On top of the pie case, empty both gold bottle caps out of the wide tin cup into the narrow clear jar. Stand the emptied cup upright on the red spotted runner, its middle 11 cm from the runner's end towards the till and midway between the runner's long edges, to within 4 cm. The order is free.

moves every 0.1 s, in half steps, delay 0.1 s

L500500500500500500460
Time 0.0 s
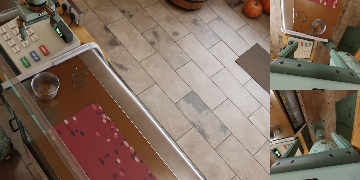C558 R381730348499600501423500436110e317679313 L455710420500600500423500436110e420678479

L498510499497504500460
L497528497493512499470
L496548499490520497500
R499498502 L494564498485528496500
L494570495483532496500
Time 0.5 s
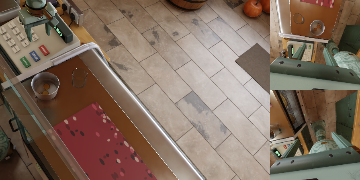C558 R381730347499600501423500436110e317679313 L455717420501600494417498444061e422684483

L494570495480534496500
L494560495483530496500
L494546495487524497500
L495536496491520498500
L495532496491520498500
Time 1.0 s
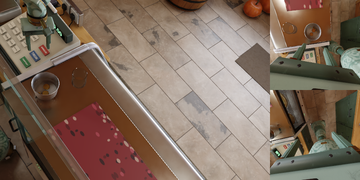C558 R381730348499600501423500436110e317679313 L454733419501598479405494469061e428709490

L493540496490524497500
L491550498485528496500
L493554499481532497500
L493552499480532496500
L494550498483532496500
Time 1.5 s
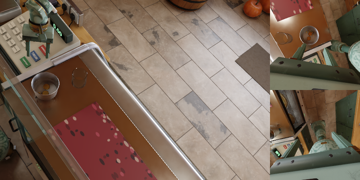C558 R381730348499600501423500436110e317679313 L453745418496594467400494494061e421708497

L494548498483532496500
L493546496483534496500
L493542496481532494500
L493540496483532496500
L493538496483532496500
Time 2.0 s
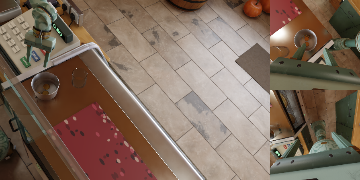C558 R381730348499600501423500436110e317679313 L451758417488588453403500525061e416707501

L494538495483534496500
L492534494483532496500
L492528494484528497500
L493522496487524497500
L496516499491518498500
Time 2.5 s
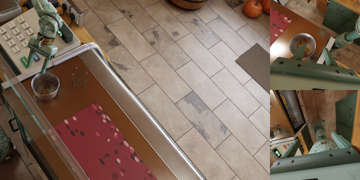C558 R381730348499600501423500436110e317679313 L449767415476580445414509550061e418710500

L497510497494510498500
L497504497496506499500
L498502499
L497500500500502500500
L499500502
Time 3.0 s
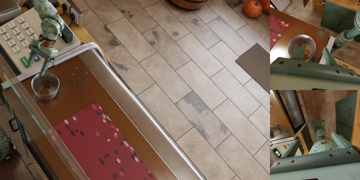C558 R381730348499600501423500436110e317679313 L449769415473578444418512556061e419711500

hold
L500500500
L498502499
L498520493
L496542489
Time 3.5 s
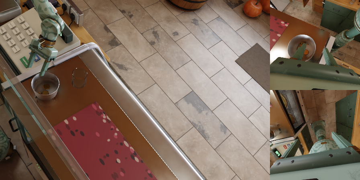C558 R381730348499600501423500436110e317679313 L449770415473578444419512557061e419711500

L495560485
L494570482
L495562485
L495544490
L495522496
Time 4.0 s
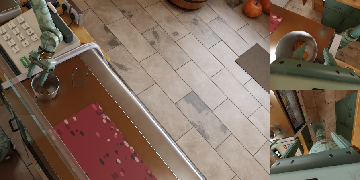C558 R381730348499600501423500436110e317679313 L448786411472578444419512557061e423715496

hold
hold
L500498500500500500460
L500498500500500500460
L500500500500500500460
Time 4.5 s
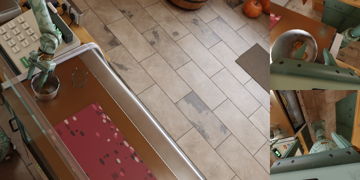C558 R381730348499600501423500436110e317679313 L448787410473578444419512557044e424716495

L499500502500500500472
hold
hold
hold
hold
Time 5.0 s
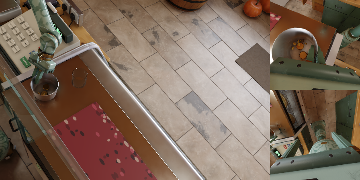C558 R381730348499600501423500436110e317679313 L448787410473578444419512557008e424716495

hold
hold
L501476498
L504450498502498501500
L508432494505490507500e494500508
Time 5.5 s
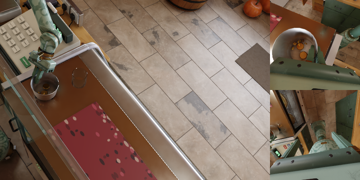C558 R381730348499600501423500436110e317679313 L448784410473578444418512557008e424716495

L512428489508480515500e497504503
L514434486510474519500
L516448485510470522500
L519458484509470521500
L519464484506470518500
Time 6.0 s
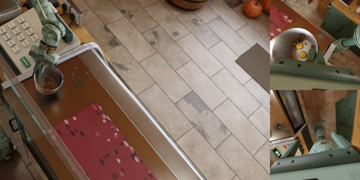C558 R381730348499600501423500436110e317679313 L452768407472579445408494538008e424716495

L519468484504468517500
L520470486504468517500
L520472486503468518500
L521476484501468517500
L523478485500468518500
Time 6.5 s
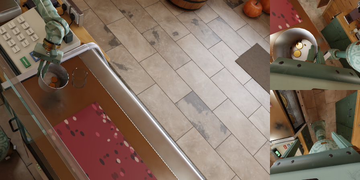C558 R381730348499600501423500436110e317679313 L457760403476577441403477510008e426717493

L526480488499468517500
L526480491499466517500
L525480489499468517500
L526482491496468517500
L528484489494468516500
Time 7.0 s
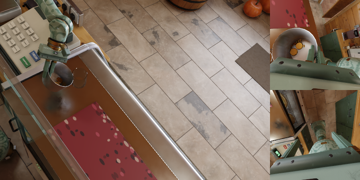C558 R381730348499600501423500436110e317679313 L464755400482573434410461482008e427717491

L529486493493468518500
L528486495493468518500
L529486496493468518500
L531486497490468518500
L530488499489470517500
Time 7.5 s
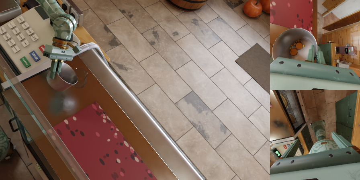C558 R381730348499600501423500436110e317679313 L472752398491566426426445460008e428717491

L528488501487470518500
L530488505486472517500
L530490507484472518500
L528492508482474519500
L526492509479478519500
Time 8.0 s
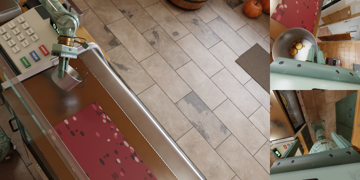C558 R381730348499600501423500436110e317679313 L480749399501556417449429452008e426717493

L522496511479484519500
L518496513481488516500
L512496510487494512500
L505498507492498506500
hold
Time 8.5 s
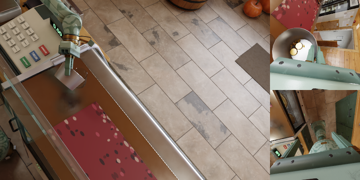C558 R381730348499600501423500436110e317679313 L485748402504542409466415459008e425717494

L499500502499500502500
hold
L498498499500500500500
hold
hold
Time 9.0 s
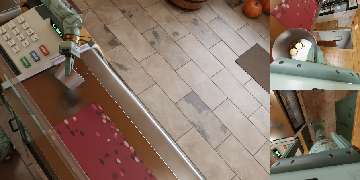C558 R381730348499600501423500436110e317679313 L485748402504541409467415460008e425717494

hold
hold
hold
L496498502
hold
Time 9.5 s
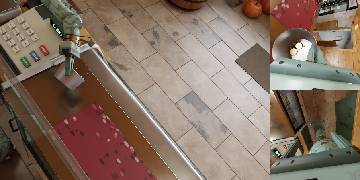C558 R381730348499600501423500436110e317679313 L485748402504541409467415460008e425717494

hold
hold
hold
hold
hold
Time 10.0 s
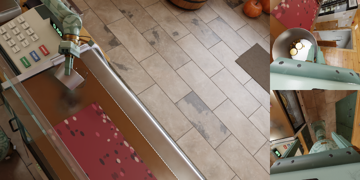C558 R381730348499600501423500436110e317679313 L485748402504541409467415460008e425717494

hold
hold
hold
hold
hold
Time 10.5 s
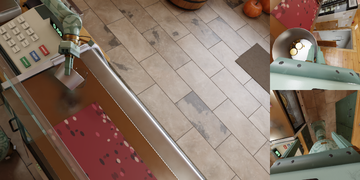C558 R381730348499600501423500436110e317679313 L485748402504541409467415460008e425717494

hold
hold
hold
hold
hold
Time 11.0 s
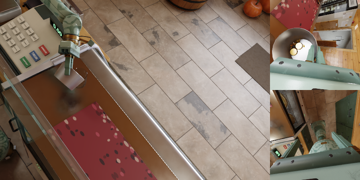C558 R381730348499600501423500436110e317679313 L485748402504541409467415460008e425717494

hold
hold
hold
hold
hold
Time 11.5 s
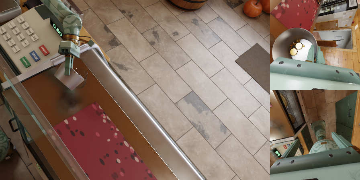C558 R381730348499600501423500436110e317679313 L485748402504541409467415460008e425717494

hold
hold
hold
L502500507492500506500
L507498514484500513500
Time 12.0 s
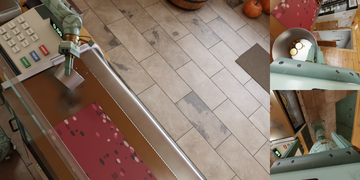C558 R381730348499600501423500436110e317679313 L485748402503541409467414461008e425717494

L510498519479500516500
L510498522477500517500
L513498522476500519500
L513496519479500519500
L511496515483500514500
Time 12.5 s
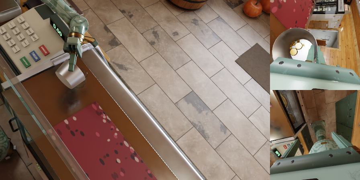C558 R381730348499600501423500436110e317679313 L488748407498522402481404479008e426719493

L510494513485500511500
L507494511489500509500
L506496508491500508500
L506496508492500506500
L505496507492500506500
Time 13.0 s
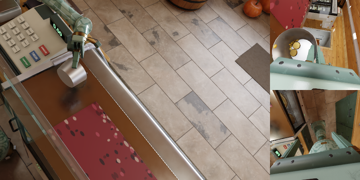C558 R381730348499600501423500436110e317679313 L491747410496510401491401490008e428721490

L505498507492500506500
L505500507492500506500
L504498508492500506500
L504496508492500506500
L505498507492500506500
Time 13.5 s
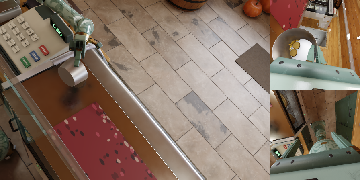C558 R381730348499600501423500436110e317679313 L493746412496503400497400497008e430722489

L505498507492500506500
L505498507492500506500
L505498507493500505500
L505498507492500506500
L504498508492500506500
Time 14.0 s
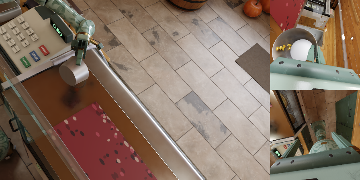C558 R381730348499600501423500436110e317679313 L494746414496495400503400505008e431724487

L505498507494500508500
L505498507492500506500
L508498509492500506500
L508498512491500508500
L511500515488500511500
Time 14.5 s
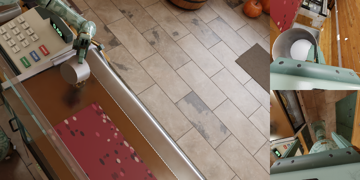C558 R381730348499600501423500436110e317679313 L496746417496488401508401511008e432726485

L513500519485498511500
L516500521484498513500
L516500521483500514500
L516502519483500514500
L515504516483500514500
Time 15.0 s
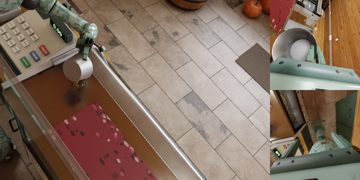C558 R381730348499600501423500436110e317679313 L500746422498474403520405525008e435730480

L511504515484500513500
L510504513485500511500
L505502510491500508500
hold
hold
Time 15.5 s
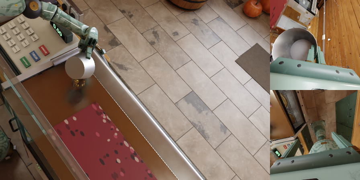C558 R381730348499600501423500436110e317679313 L503747425501464407529411535008e437737474

hold
L494492492505500494500
L490486484513500488500
L487480476523500483500
L483478470527500478500
L485480469528500476500
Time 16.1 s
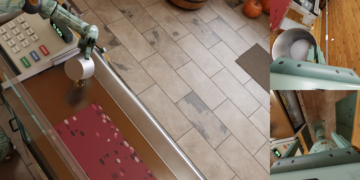C558 R381730348499600501423500436110e317679313 L502745422499472404522406527008e436732478

L487482466529500475500
L490486465531500476500
L492488467528500476500
L492490467528500476500
L492492467529500475500
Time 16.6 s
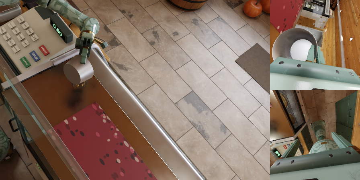C558 R381730348499600501423500436110e317679313 L498741413496499400500400501008e433724484

L493494465529500475500
L493496465528500476500
L494498464528500476500
L494500464528502476500
L495500462528506476500
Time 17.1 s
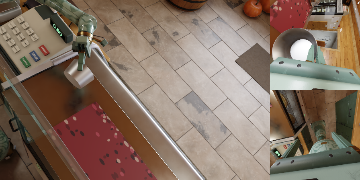C558 R381730348499600501423500436110e317679313 L497741403499526403478406475008e432722486

L497502461528508476500
L497506458526512475500
L497508458524514475500
L497510458524516475500
Re502500501 L497510458522518477500e522494458
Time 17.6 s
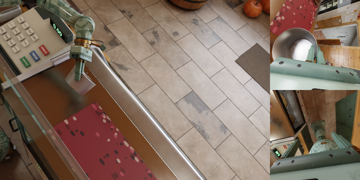C558 R381730348499600501423500436110e317679313 L496742393499549413455422457008e436722479

L498514456521520476500
L499516455521520476500
L499520455519520474500
L499520455516522475500
L501522456516522475500
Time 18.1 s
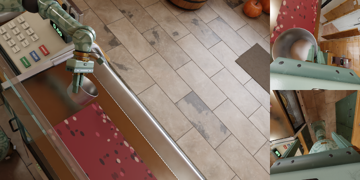C558 R381730348499600501423500436110e317679313 L496747381498565424432444454008e441721467

L501526456516522475500
L501528456515522473500
L502528457512522473500
L504532459511522472500
L502534460509522471500
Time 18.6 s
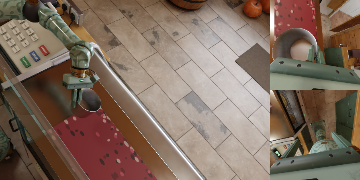C558 R381730348499600501423500436110e317679313 L496754369500575434412468464008e444721455

L503536463509522471500
L503538466509522471500
L502542470507520470500
L502544473506520468500
L504552474502522473500
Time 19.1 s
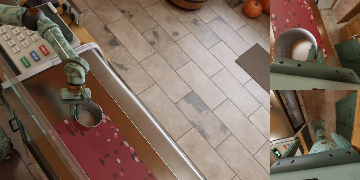C558 R381730347499600501423500436110e317679313 L498766358509579439401499484008e445725446

L505560475503524479500
L504566483500520487500
L503564490500512494500
L501552496
L498536499500502500500
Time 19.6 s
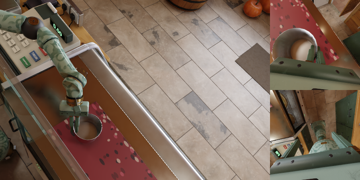C558 R381730347499600501423500436110e317679313 L499781353510578438401512500008e445731440

L499520502
L497512500
hold
L499502502
hold
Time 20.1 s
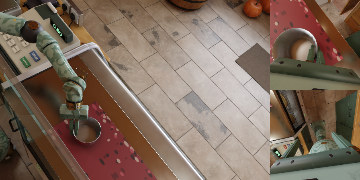C558 R381730348499600501423500436110e317679313 L499786353509578439401513501008e444734439

hold
L500502500500500500540
L500502500500500500540
L498500499499500502528
hold
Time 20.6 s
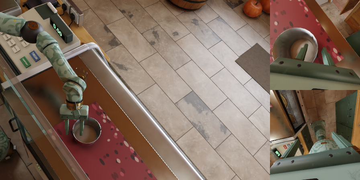C558 R381730348499600501423500436110e317679313 L499787353509578439401512501049e444734439

L497488503500500500500
L498474509
L497450513
L497426519
L497412521
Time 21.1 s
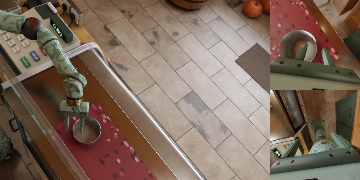C558 R381730348499600501423500436110e317679313 L499780355509578439401512501050e445732441

L496410523
L495418522
L494432516
L498454512
L499480504
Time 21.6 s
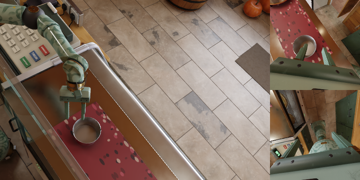C558 R381730348499600501423500436110e317679313 L498759360509578438401512501050e445723448

hold
hold
hold
hold
hold
